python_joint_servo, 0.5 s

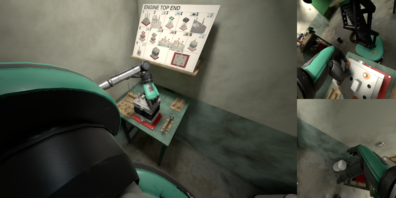R joints 18 73 28 112 78 -103 14, 378 -440 493, 0 0 -100, 100 0 0, 96, tips 15 -12 123, 21 106 124, 4 106 125, -13 107 122, -28 104 102. L joints 17 57 -14 96 96 -104 -95, 352 325 188, 0 0 -100, 43 90 0, 3, tips 18 -34 106, 18 -58 108, 7 -45 62, -10 -43 56, -22 -42 51. Torso joints 405. Base. Head 43 45. Camera 64 55 641, 51 48 -71, 68 -73 -1
right.servo_j([0.310, 1.271, 0.493, 1.962, 1.356, -1.796, 0.244])
right.gripper.move(0.096)
right.move_thumb(0.015, -0.012, 0.123)
right.move_index(0.021, 0.106, 0.124)
right.move_middle(0.004, 0.106, 0.125)
right.move_ring(-0.013, 0.107, 0.122)
right.move_little(-0.028, 0.104, 0.102)
left.servo_j([0.291, 0.996, -0.243, 1.684, 1.680, -1.809, -1.666])
left.gripper.move(0.003)
left.move_thumb(0.018, -0.034, 0.106)
left.move_index(0.018, -0.058, 0.108)
left.move_middle(0.007, -0.045, 0.062)
left.move_ring(-0.010, -0.043, 0.056)
left.move_little(-0.022, -0.042, 0.051)
torso.move(0.405)
base.move(0.000, 0.000, 0.000)
head.move(0.751, 0.784)

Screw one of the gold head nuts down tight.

left.servo_j([0.288, 0.997, -0.242, 1.684, 1.679, -1.807, -1.669])
left.gripper.move(0.011)
left.move_thumb(0.018, -0.029, 0.106)
left.move_index(0.017, -0.065, 0.108)
left.move_middle(0.007, -0.045, 0.064)
left.move_ring(-0.010, -0.042, 0.057)
left.move_little(-0.022, -0.041, 0.052)
